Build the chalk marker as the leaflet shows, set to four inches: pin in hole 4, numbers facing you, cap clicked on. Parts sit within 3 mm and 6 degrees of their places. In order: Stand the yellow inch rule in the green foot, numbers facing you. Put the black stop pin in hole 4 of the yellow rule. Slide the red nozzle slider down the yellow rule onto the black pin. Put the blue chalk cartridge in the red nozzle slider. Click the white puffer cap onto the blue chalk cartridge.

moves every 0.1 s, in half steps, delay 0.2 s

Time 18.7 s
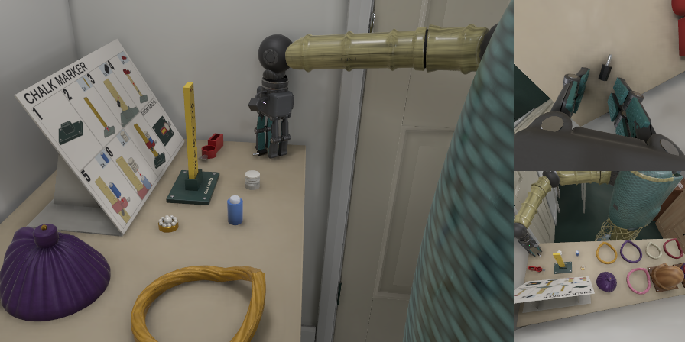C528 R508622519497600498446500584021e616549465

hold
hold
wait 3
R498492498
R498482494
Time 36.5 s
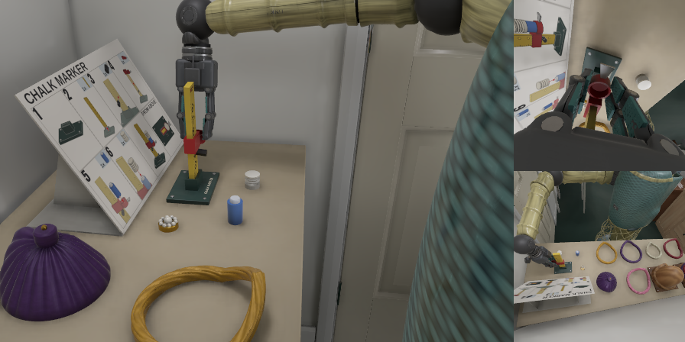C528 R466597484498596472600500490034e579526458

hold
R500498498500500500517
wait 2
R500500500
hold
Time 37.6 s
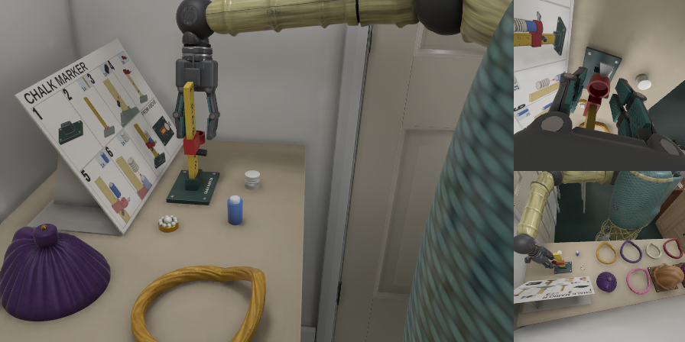C528 R467596484498596472600499490051e579526458

R534464516504502500505
R558468514508502498500
R576476504508500498500
R574492476510500500500
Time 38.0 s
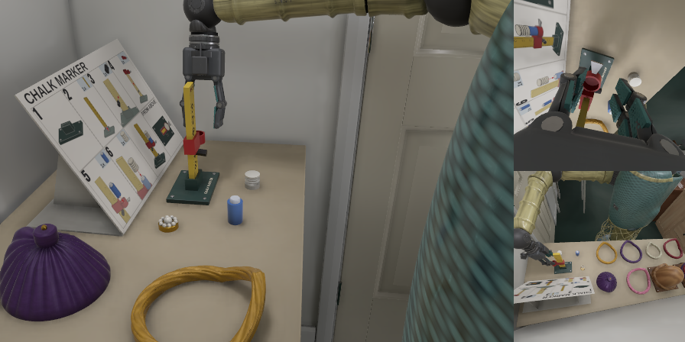C528 R474590487498597475599499489056e587521460

R560506446512500500500
R536518412510500498500
R516524388508500498500e532480500
R508530378508500498500e514488500
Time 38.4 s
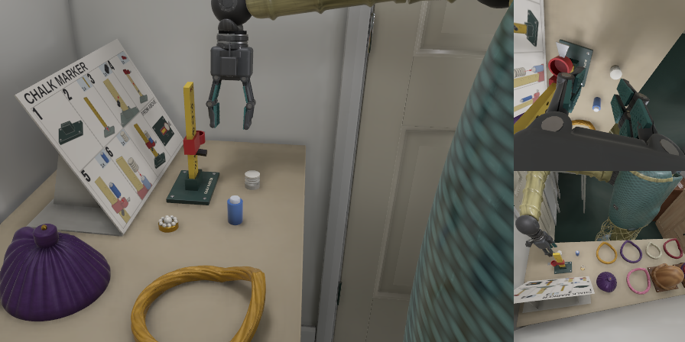C528 R487591473498599484599500489056e604514462

R506530378508500498500e502482496
R504532388508502498500e492486496
R502534404506502498500
R502536434504500500500
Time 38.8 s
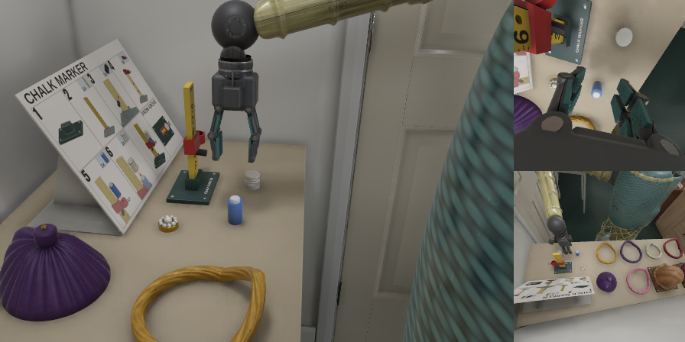C528 R488598448499600492599500488056e605510461

R502536462
R500526482
R500518494
hold
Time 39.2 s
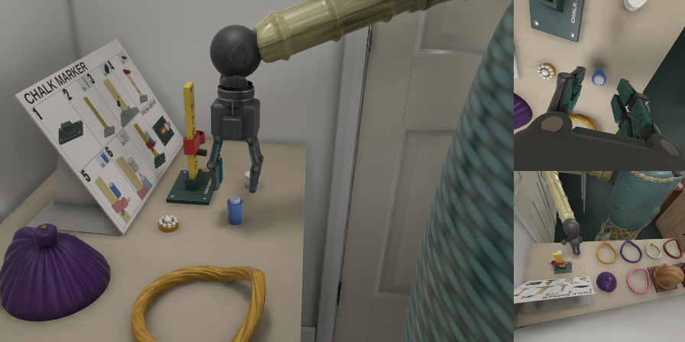C528 R489605441499600493599500488056e603511461

R500502500
hold
hold
hold
R500506500
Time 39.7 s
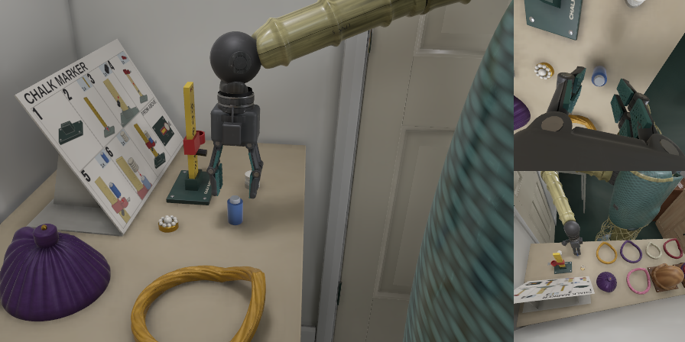C528 R489606441499600493599500488056e602512461

R498514500
R498524502
R498530502
R498530502
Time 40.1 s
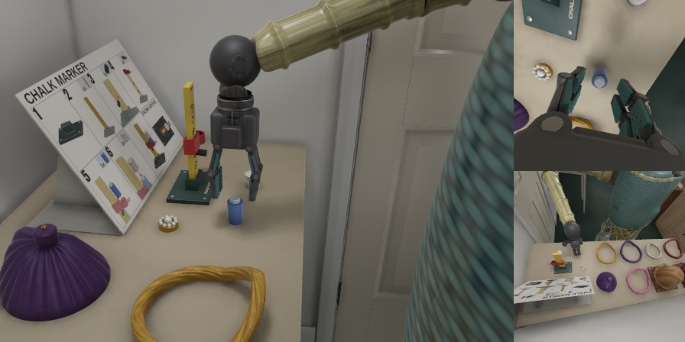C528 R488609441499600493599500488056e602513462

R500524500
R500516500
R500510500
hold
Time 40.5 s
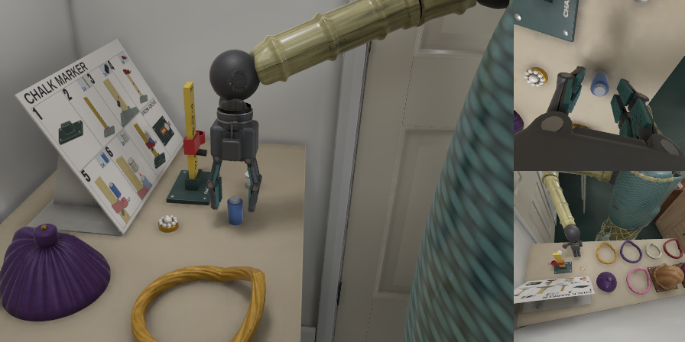C528 R488614441499600493599500488056e601516462

hold
R500498500502500500460
R500498500502500500460
R500500498500500500460
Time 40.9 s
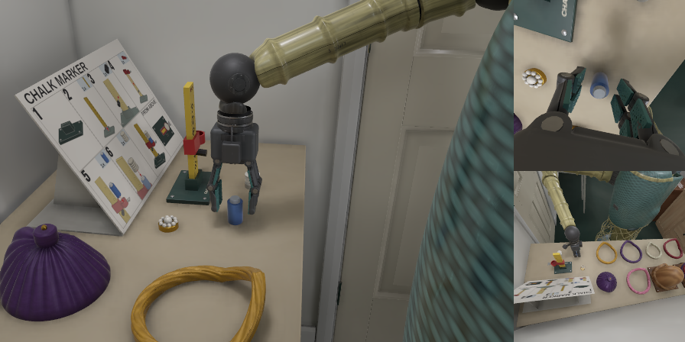C528 R488615442499600493599500488050e600516462

R500500498500500500460
hold
hold
hold
hold
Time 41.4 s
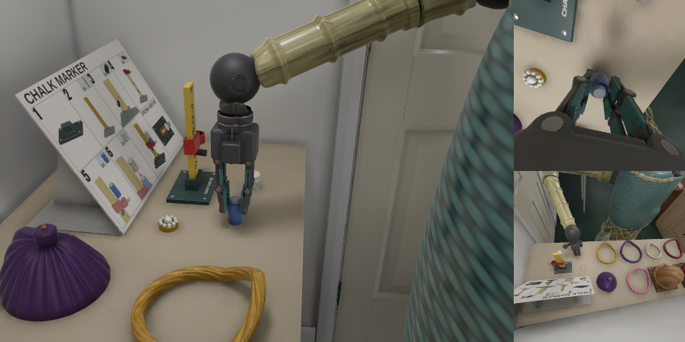C528 R488615441499600493599500488027e600516462

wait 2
R498492500
R498482502
R500464512
R500450528498500498500
R500442552e514484498
R498440576e516490500
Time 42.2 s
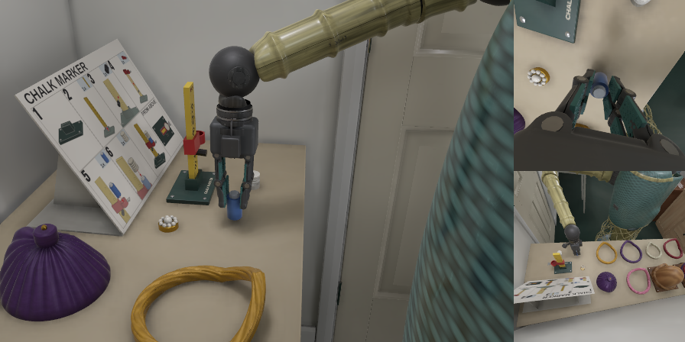C528 R488608444499600493599500488027e602512461

R498442596
R496446608500500498500
R494448610498500498500
R490448606
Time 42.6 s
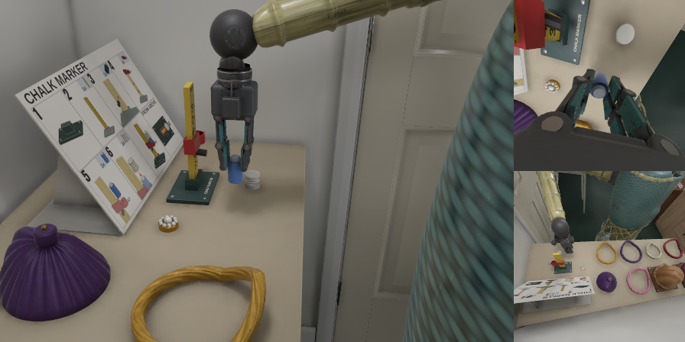C528 R488596461500600492599499488027e604510461

R472456590500500498500
R448464570
R424480540502500498500
R416492516
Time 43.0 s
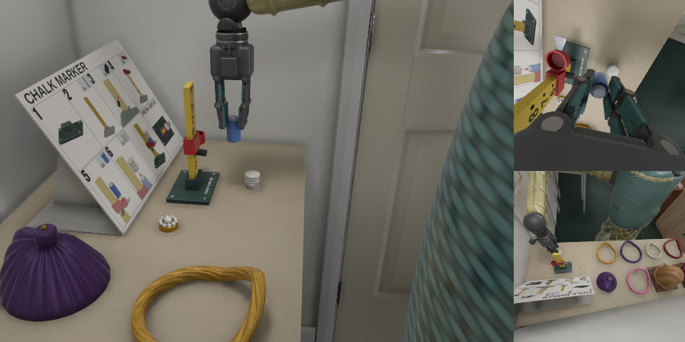C528 R482585484501599490599497489027e596510460

R430500498
R450504490500500500500
R472506486
R488506490
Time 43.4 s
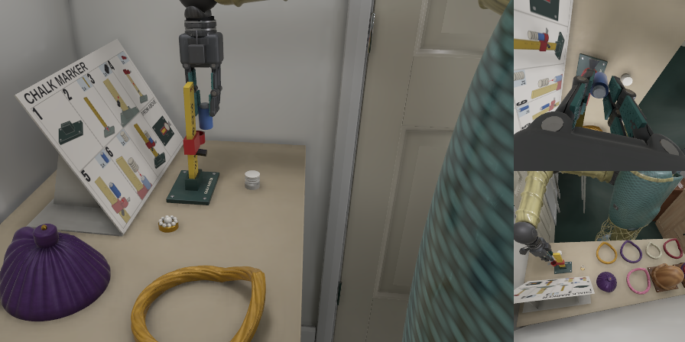C528 R468584486502599490599497488027e580512456

R498504494
hold
R500500498
hold
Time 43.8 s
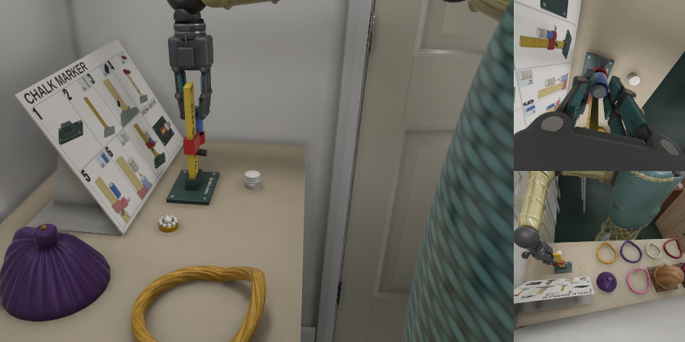C528 R466585484502599490599497488026e579513456

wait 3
R498502498
R498506498
R498508498
R498510498
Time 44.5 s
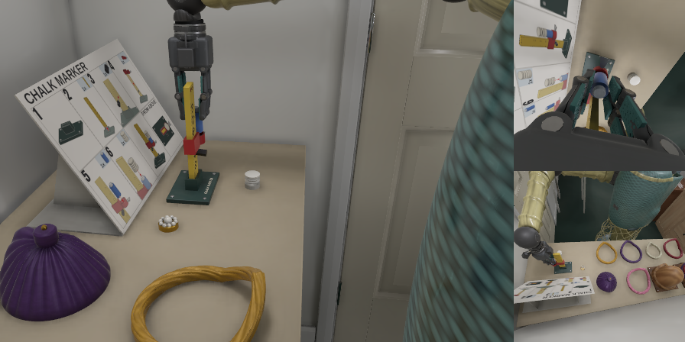C528 R466585484502599490599497488026e579513456

R500510498
R500510498
R500512498
R500516498500498500500
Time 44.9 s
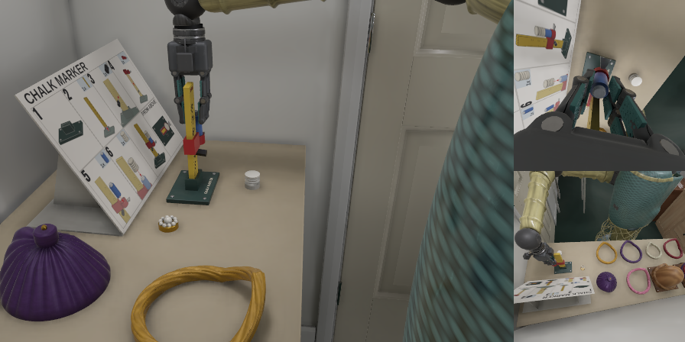C528 R466587484502599490599497488026e579514456

R500518498
R500518498
R500522498
R500526496e502520504
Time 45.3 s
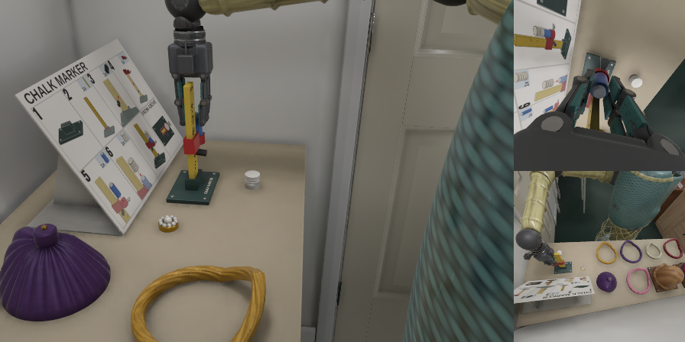C528 R466588484502600490599497489026e579514456

R500526496
R500524496
R500524496
R500526496
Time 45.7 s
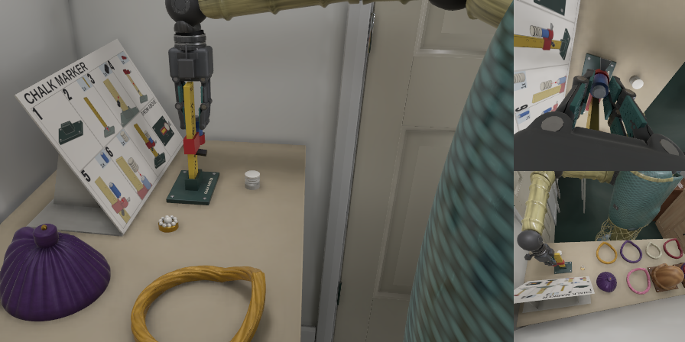C528 R466591484502600490599497489026e579516457

R498502500
hold
R500502498500500500500
hold
